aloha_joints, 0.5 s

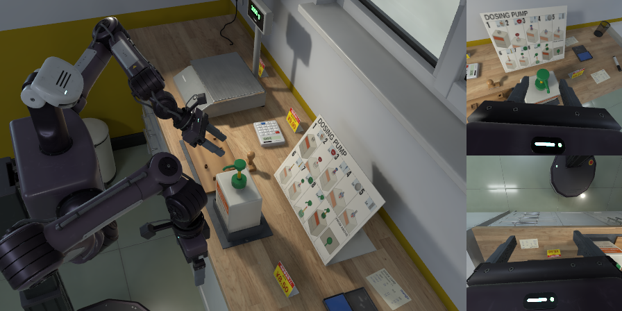R joints 31 143 -1 133 -80 58 122, 265 -356 1288, 0 0 -100, 0 100 0, 110. L joints 119 37 -92 126 -65 -16 -26, 494 -3 1263, 67 -37 -64, -47 -88 3, 58. Torso joints 831. Base. Camera 71 -966 2248, 31 64 -70, 91 -41 3
[2.082, 0.648, -1.611, 2.191, -1.129, -0.287, -0.457, 0.52, 0.547, 2.495, -0.017, 2.319, -1.402, 1.011, 2.126, 1.00, 0.831, 0.000, 0.000, 0.000]

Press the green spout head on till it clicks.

done
